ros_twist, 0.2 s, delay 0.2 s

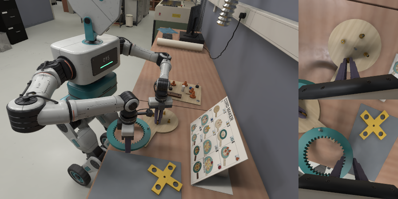R 425 -221 100, -1 0 -100, 50 -87 0, 36. L 451 63 39, 0 0 -100, 80 60 0, 11. Base. Camera 690 -639 730, -32 74 -59, 89 45 8

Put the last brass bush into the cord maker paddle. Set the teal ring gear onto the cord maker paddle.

right_twist: {linear: {x: 0.000, y: 0.000, z: 0.000}, angular: {x: 0.00, y: 0.00, z: 0.00}}
right_gripper: {position: 0.026}
left_twist: {linear: {x: 0.000, y: 0.000, z: -0.003}, angular: {x: 0.00, y: 0.00, z: 0.00}}
left_gripper: {position: 0.021}
cmd_vel: {linear: {x: 0.000, y: 0.000}, angular: {z: 0.00}}
